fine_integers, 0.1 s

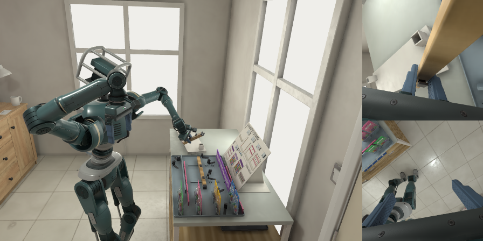R 333 -337 509, 1 0 -100, 0 -100 0, 110. L 375 470 109, 23 56 -80, -18 -78 -60, 20. Base. Camera 825 -1090 933, -29 88 -38, 94 33 3
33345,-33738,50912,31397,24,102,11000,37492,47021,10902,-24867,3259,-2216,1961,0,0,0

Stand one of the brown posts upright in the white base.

33329,-33742,50911,31391,22,109,11000,36045,50940,11986,-25073,1641,-3742,1,-29,10,1
